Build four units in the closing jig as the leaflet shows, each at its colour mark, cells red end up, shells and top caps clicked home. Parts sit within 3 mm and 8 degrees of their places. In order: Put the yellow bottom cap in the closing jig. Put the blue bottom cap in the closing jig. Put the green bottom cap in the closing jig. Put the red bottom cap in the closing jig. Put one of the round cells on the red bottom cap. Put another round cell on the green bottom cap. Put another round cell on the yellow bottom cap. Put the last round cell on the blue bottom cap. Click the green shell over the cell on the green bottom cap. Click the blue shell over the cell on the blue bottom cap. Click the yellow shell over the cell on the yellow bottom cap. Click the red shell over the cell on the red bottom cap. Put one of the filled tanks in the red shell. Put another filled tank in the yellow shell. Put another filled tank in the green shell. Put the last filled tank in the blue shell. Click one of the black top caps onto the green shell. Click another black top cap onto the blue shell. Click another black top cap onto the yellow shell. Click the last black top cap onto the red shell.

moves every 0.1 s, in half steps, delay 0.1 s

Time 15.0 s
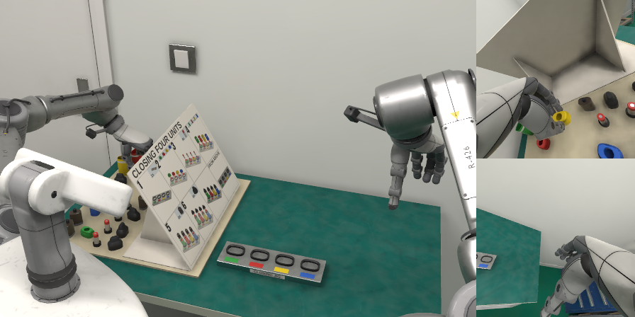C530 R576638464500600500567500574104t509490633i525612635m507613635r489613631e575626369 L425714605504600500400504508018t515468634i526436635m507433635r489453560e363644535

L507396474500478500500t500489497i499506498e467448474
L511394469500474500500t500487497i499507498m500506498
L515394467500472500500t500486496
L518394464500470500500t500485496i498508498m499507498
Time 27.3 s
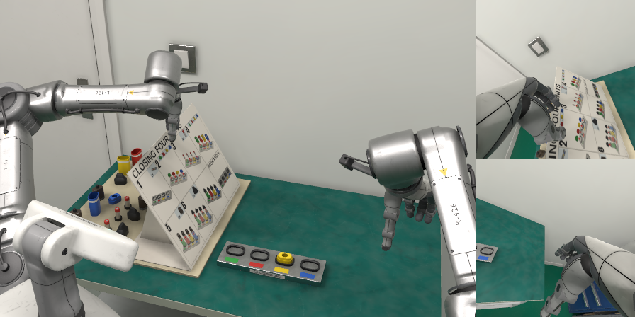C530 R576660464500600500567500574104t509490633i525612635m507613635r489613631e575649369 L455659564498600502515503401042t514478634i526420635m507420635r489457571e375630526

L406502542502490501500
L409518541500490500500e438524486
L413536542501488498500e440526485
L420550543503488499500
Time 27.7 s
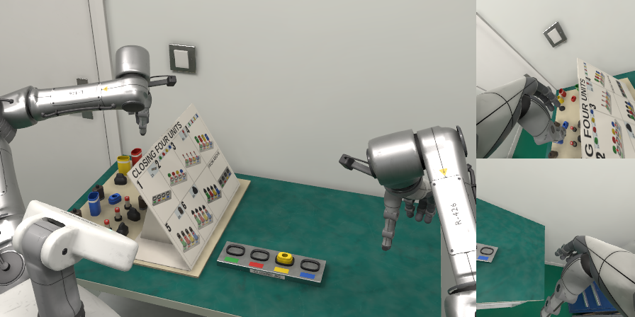C530 R576660464500600500567500574104t509490633i525612635m507613635r489613631e575649369 L435661573498600502522503403042t514478634i526420635m507420635r489457571e360636523

R499500497 L427564543502488501500
L437570542500488500500
L443574539501490498500
L446578539503490499500
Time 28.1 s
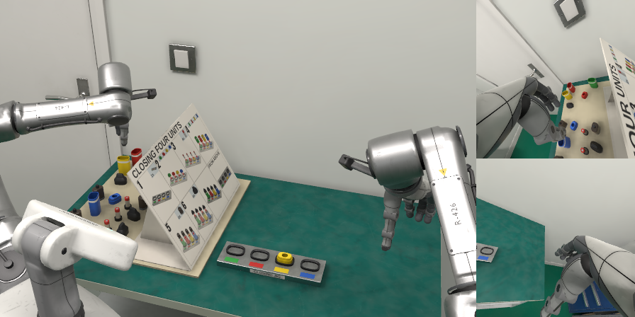C530 R576660464500600500567500574104t509490633i525612635m507613635r489613631e575649369 L420676584498600502531503405042t514478634i526420635m507420635r489457571e349643521

L450580537503490499500
L454584534501490498500
L460590529501490498500
L468596524503492499500
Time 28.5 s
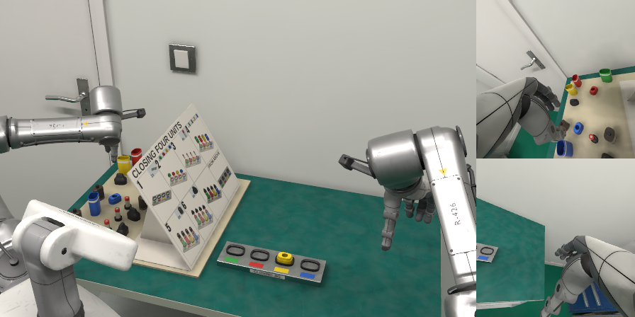C530 R576660464500600500567500574104t509490633i525612635m507613635r489613631e575649369 L409695592498600502538503408042t514478634i526420635m507420635r489457571e343648519

L479596515503492499500
L490590505501494498500e510510511
L497572501501496498500
L501548498
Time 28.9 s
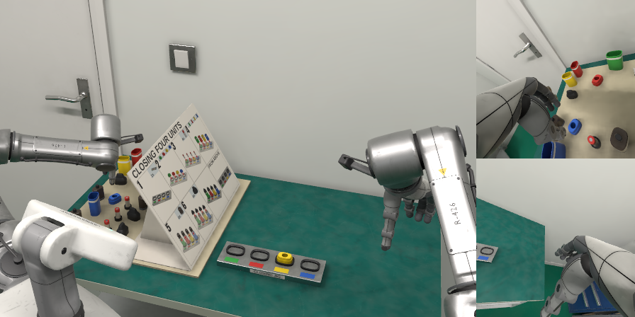C530 R576660464500600500567500574104t509490633i525612635m507613635r489613631e575649369 L405716596499600503543503410042t514478634i526420635m507420635r489457571e342651520

L501528496500498500500
L501510496
L499502497
hold
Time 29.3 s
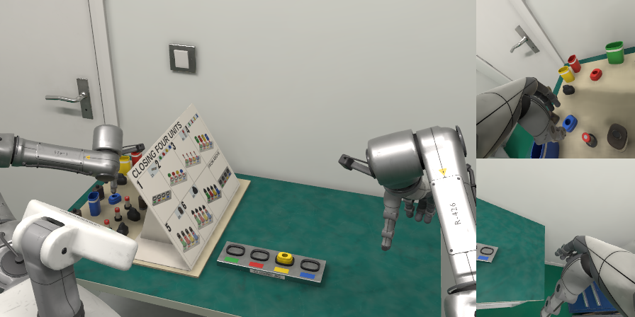C530 R576660464500600500567500574104t509490633i525612635m507613635r489613631e575649369 L405721595499600503544503410042t514478634i526420635m507420635r489457571e343653521

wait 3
L502496497
hold
L502496497
hold
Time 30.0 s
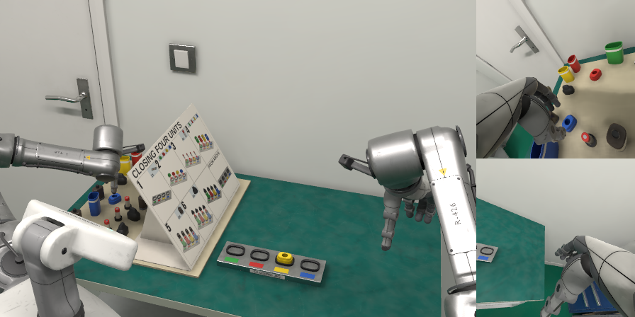C530 R576660464500600500567500574104t509490633i525612635m507613635r489613631e575649369 L405721595499600503544503410042t514478634i526420635m507420635r489457571e343653521

hold
L499516497502500501500
L501534498
L501536498502502501500
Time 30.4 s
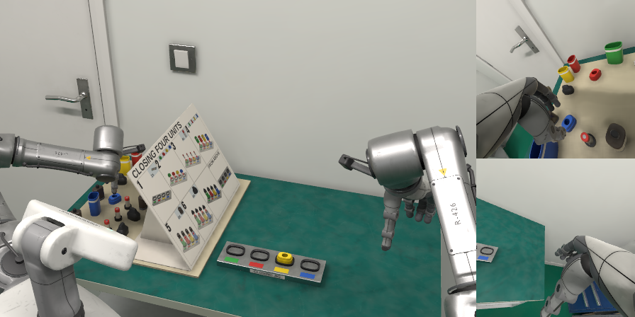C530 R576660464500600500567500574104t509490633i525612635m507613635r489613631e575649369 L405723595498600503544504410042t514478634i526420635m507420635r489457571e344653521

L501530498
L501524498501502498500
L501520498
hold
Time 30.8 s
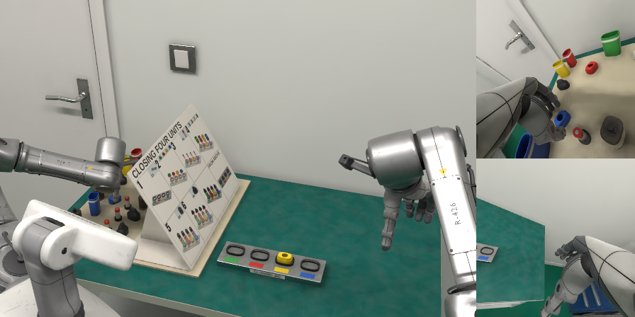C530 R576660464500600500567500574104t509490633i525612635m507613635r489613631e575649369 L406730596498600504543504410042t514478634i526420635m507420635r489457571e345655523

hold
L499498497
hold
Lt500497500i500501500m500501500
L499500497t501494500i500505500m500505500
hold
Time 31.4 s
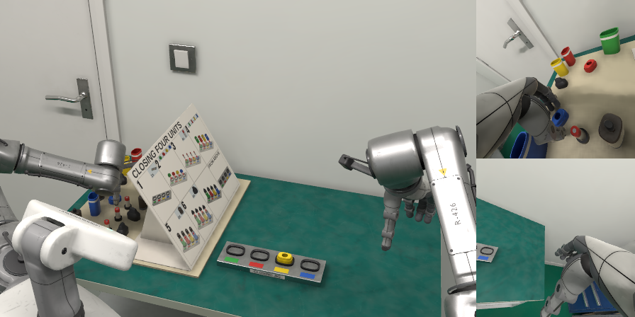C530 R576660464500600500567500574104t509490633i525612635m507613635r489613631e575649369 L406732595498600504542504410042t514478634i526420635m507420635r489457571e345655523

L501500498t501495500i500505500m500505500
Lt501496500i500505500m500505500
Lt501496500i500505500m500505500
Lt501496500i500502500m500505500
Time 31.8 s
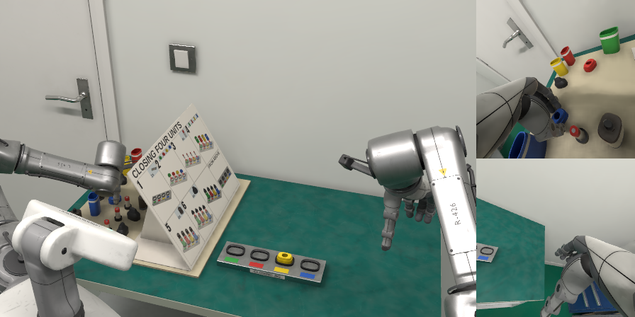C530 R576660464500600500567500574104t509490633i525612635m507613635r489613631e575649369 L406732596498600504542504410029t515471634i526427635m507427635r489457571e345655523

Lt500501500i500499500m500505500
Lm500505500
L499498497m500505500
Lt501494499i500504499m500501499
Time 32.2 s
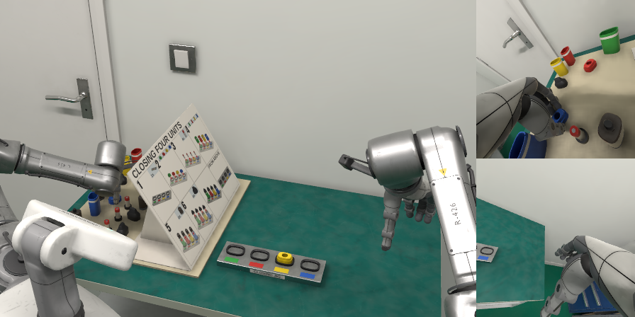C530 R576660464500600500567500574104t509490633i525612635m507613635r489613631e575649369 L406732596498600504542504410026t515472634i526427636m507433635r489457571e345655523

Lt501490498i499505499m500501499r500500497
Lt501490498
Lt500493499m500503499r500500497
L499496497t500494499r500500497
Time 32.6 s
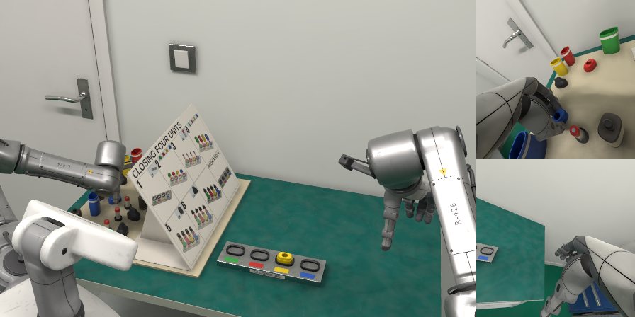C530 R576660464500600500567500574104t509490633i525612635m507613635r489613631e575649369 L406732595498600504542504410022t515469634i525429635m507433635r489457569e345655523

L499490497t500494499i500504500r500500497
L498484499t500494499m500503499r500499497
L498474499t500493498i500504499m500504498r500499498
L501466498t500492498i500504499m500506498r500499498
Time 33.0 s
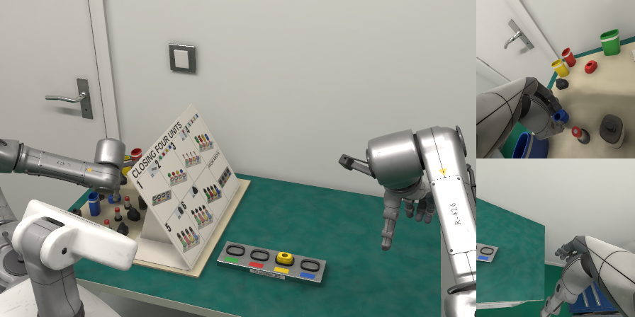C530 R576660464500600500567500574104t509490633i525612635m507613635r489613631e575649369 L406730595498600504543504410020t516467634i525430636m507433635r489456565e345655523

L502460497t500491498i500505499r500499497
L499460497t500491498
L499476497t500491498i499504499r500499498
L501490498t500491498r500499498
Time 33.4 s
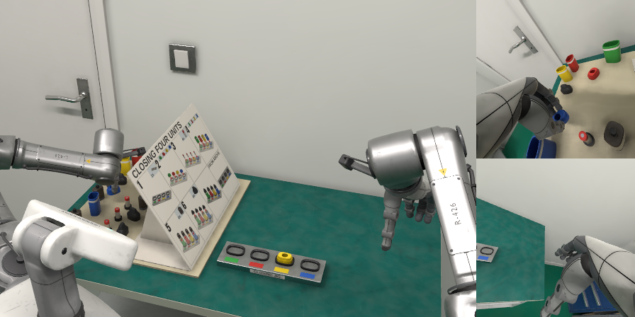C530 R576660464500600500567500574104t509490633i525612635m507613635r489613631e575649369 L406723595498600504543504410018t516467634i526432635m507434635r489455562e343654521

Lt500491498
Lt500491498
L499494497t500491498
L499474497500502500500t500491498
